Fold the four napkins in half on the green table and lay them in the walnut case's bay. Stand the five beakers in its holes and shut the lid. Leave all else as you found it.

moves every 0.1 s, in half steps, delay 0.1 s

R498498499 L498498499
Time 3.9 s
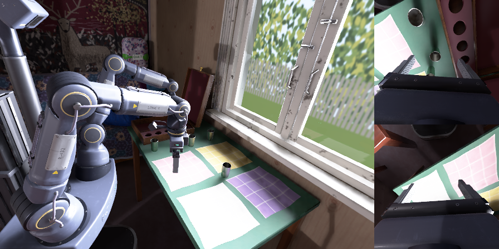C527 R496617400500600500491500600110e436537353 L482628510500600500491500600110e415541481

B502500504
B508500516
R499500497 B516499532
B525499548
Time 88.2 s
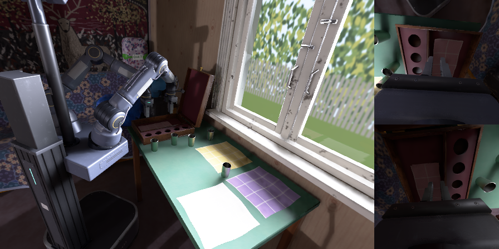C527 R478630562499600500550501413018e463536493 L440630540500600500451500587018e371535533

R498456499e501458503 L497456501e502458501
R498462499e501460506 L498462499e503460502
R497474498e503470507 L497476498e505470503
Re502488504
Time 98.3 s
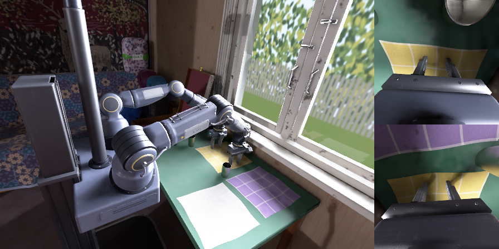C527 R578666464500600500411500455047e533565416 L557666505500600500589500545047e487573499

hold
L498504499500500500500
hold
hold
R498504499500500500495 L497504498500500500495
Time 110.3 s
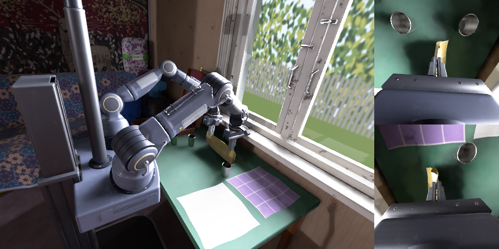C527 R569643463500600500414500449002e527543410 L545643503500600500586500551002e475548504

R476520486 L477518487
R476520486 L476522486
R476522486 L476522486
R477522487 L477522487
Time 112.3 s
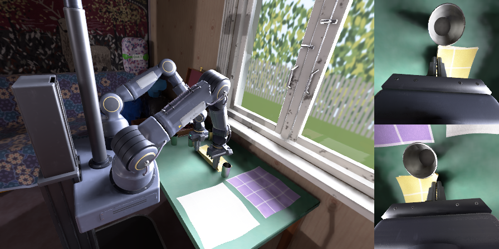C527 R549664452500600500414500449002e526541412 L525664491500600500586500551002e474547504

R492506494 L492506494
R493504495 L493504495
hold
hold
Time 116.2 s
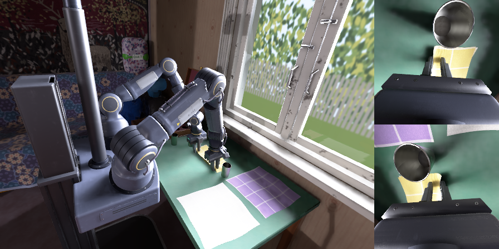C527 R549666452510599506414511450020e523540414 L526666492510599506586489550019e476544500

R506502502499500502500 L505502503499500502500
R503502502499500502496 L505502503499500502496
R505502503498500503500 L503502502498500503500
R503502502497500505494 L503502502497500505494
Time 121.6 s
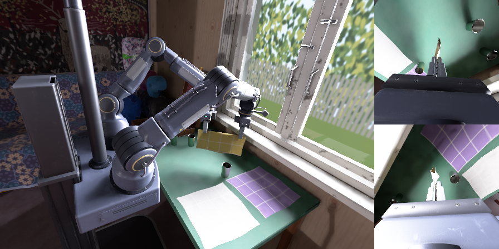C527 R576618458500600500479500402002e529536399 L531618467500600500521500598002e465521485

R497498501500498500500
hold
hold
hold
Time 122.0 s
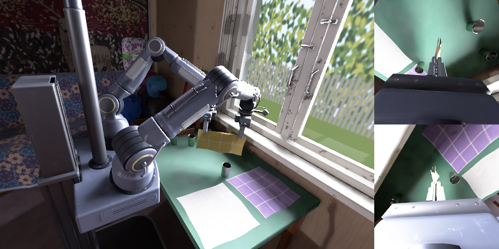C527 R577618458500600500480500402002e529536399 L531618467500600500520500598002e465521485

hold
hold
hold
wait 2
B498505505
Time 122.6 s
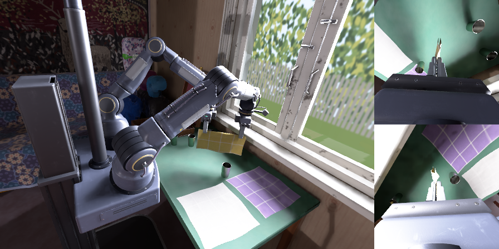C527 R577618458500600500480500402002e529536399 L531618467500600500520500598002e465521485

B493517518
B486533534
B481545547
B478551553
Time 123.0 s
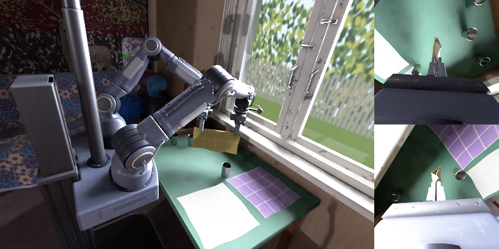C527 R569618468500600501485500401002e524536408 L524618475499600501516499599002e455521491

B477552554
B479548550
B485536539
R503500495 L503500495 B491522525
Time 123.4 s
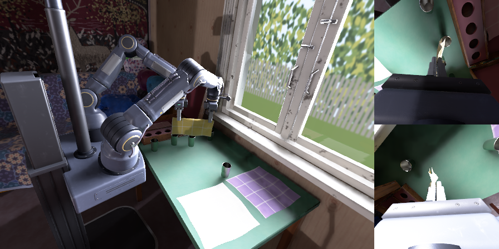C527 R538618503500600500500500400002e503536436 L492618503500600500500500600002e423521507

B496511513
B501509514
B504517528
B505529546
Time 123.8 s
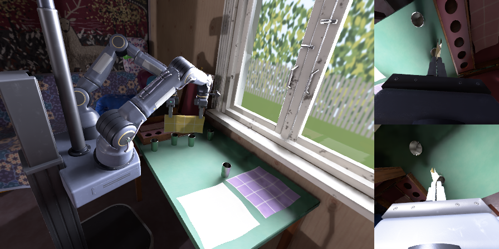C527 R528618513500600500506500400002e496536445 L482618511500600500495500600002e413521512

B505539559
B505543567
B505546572
B505544569
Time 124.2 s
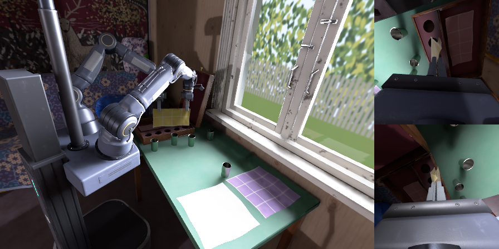C527 R503618545500600500521500402002e483536472 L458618535500600500479500598002e390521525

B505540564
B504533554
B503524538
B502513520
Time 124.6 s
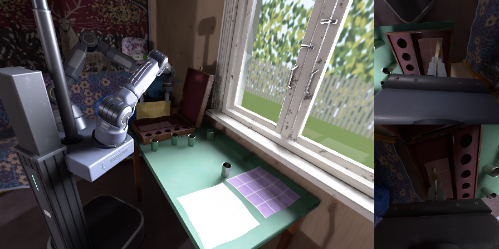C527 R468618576501600500539500408002e462536500 L426618558500600500462500592002e361521535

hold
hold
hold
hold
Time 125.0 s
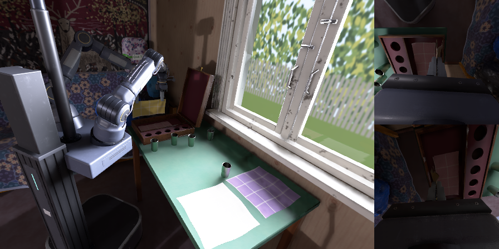C527 R462618580500600500542500409002e458536505 L420618561500600500458500591002e356521536

hold
R499498497
L499498497
hold
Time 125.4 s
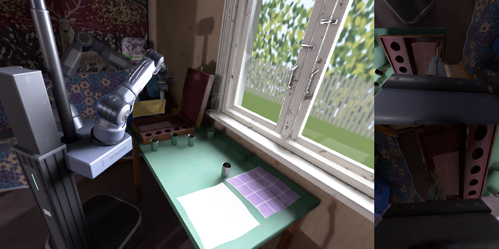C527 R461618580500600500542500409002e458536505 L419618561500600500458500591002e355521536

hold
hold
hold
hold
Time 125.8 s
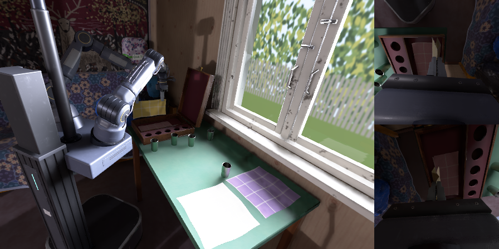C527 R461618580500600500542500409002e458536505 L420618561500600500458500591002e355521536

hold
hold
hold
hold
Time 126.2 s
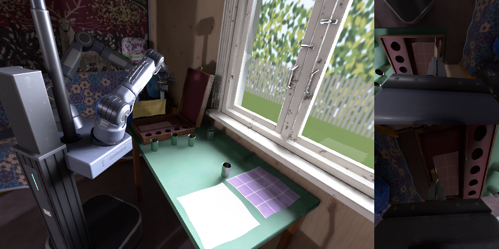C527 R461618580500600500542500409002e458536505 L420618561500600500458500591002e355521536

hold
hold
hold
hold
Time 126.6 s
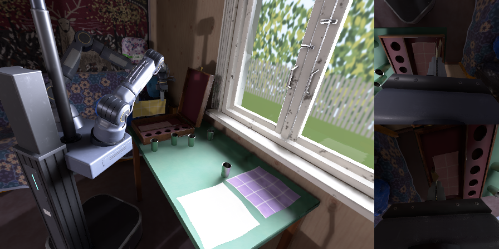C527 R461618580500600500542500409002e458536505 L420618561500600500458500591002e355521536

R500500500 L501500498
R501502503 L503504499500498500500
R502506504500498500500 L504508501
R503510507500496500500 L503510502500496500500
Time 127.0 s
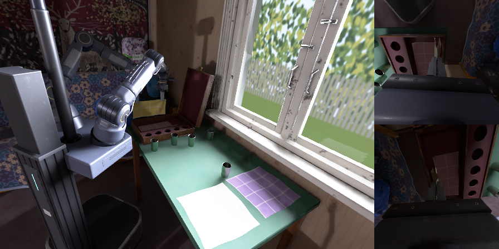C527 R462618581500600500542500409002e458537505 L420618561500600500458500591002e356521536

R504514508500496500500 L506512502500496500500
R506516509500494500500 L509514504500496500500
R506516509 L509516504500494500500
R505518511500496500500 L509518504
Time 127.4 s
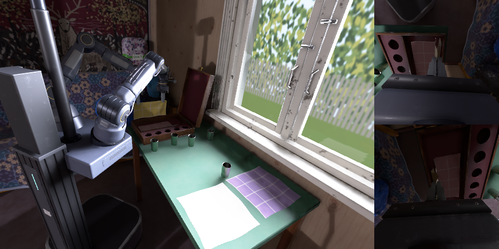C527 R463621583500600500545500410002e458540507 L421621562500600500456500590002e358523537

R505518511500496500500 L508520503501496498500
R506518509501494498500 L508520503501496498500
R505520506 L505520503500496500500
R504520505 L505518503500496500500
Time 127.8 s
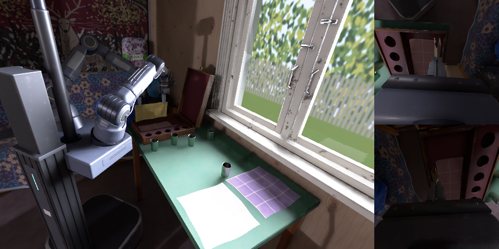C527 R464625585500600500547500412002e458544510 L423625563500600500453500588002e361526538

R503520502500498500500 L504520501
R502520501 L503520499
R502520501 L501522498
R500522500 L501524498
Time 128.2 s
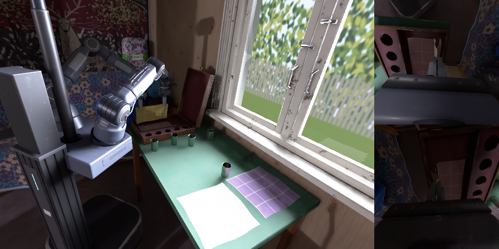C527 R465630586500600500549500413002e458547512 L425630564500600500451500587002e364529540

R501522498 L501524498
R501522498 L500522500500498500500
R500522500 L500522500
R498520499 L500518500
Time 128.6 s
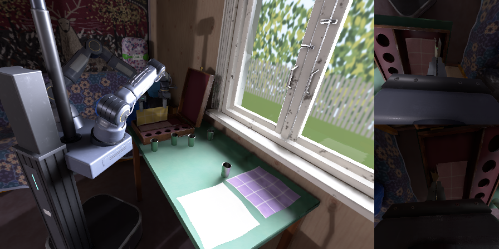C527 R465635586500600500549500413002e459549512 L425635564500600500451500587002e365531541

R501516496 L501516496
R502512494 L502512494
R504510491 L503512488
R505510486 L505510486
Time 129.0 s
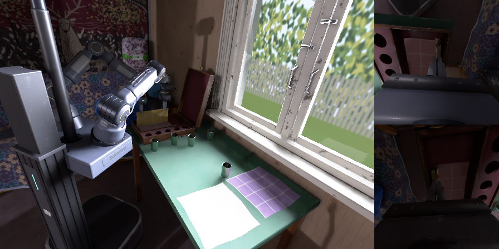C527 R466639586500600500549500413002e459551513 L426639564500600500451500587002e367532541

R507510483 L506510485
R507510483 L507512483
R507514483 L507514483
R507514483 L509516484
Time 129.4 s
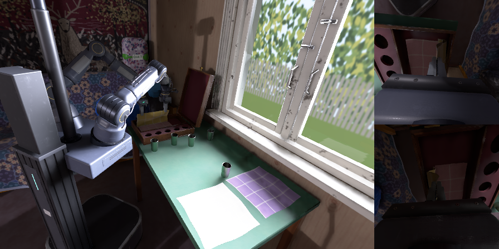C527 R467641583500600500549500413002e461550512 L427641561500600500451500587002e369533541

R508518481 L509516484
R508518481 L508518481
R508518481 L508518481
R508518481 L509522480
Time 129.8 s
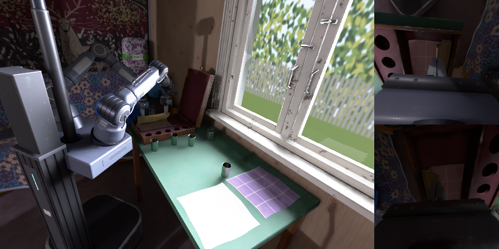C527 R469645580500600500549500413002e463550510 L429645558500600500451500587002e372535540

R509520480 L508520481
R509520480 L509520480
R509520480 L509520480
R509518480 L509518480
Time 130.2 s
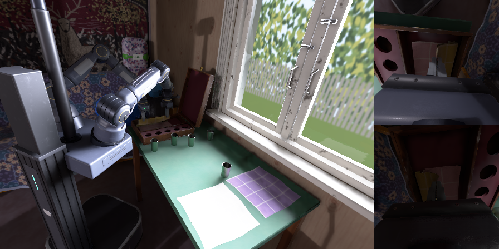C527 R471649576500600500549500413002e465550509 L431649554500600500451500587002e376537539

R509518480 L508518481
R510518478 L509518480
R510518478 L510518478
R509518477 L511518476
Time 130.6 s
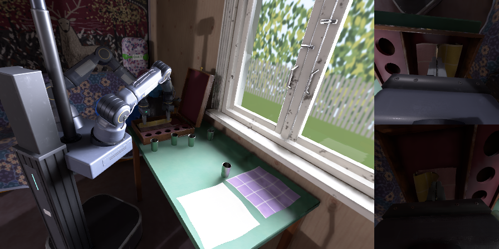C527 R474654572500600500549500413002e467550508 L434654550500600500451500587002e379539538

R510518478 L510520475
R511518476 L510518478
R511518476 L510518478
R510516478 L509516480
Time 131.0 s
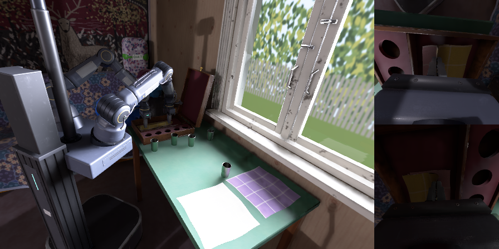C527 R476658568500600500549500413002e470550506 L436658545500600500451500587002e383542536

R508514481 L508514481
R506510485 L506512485
R502506489 L503508488
R502504494 L501504491
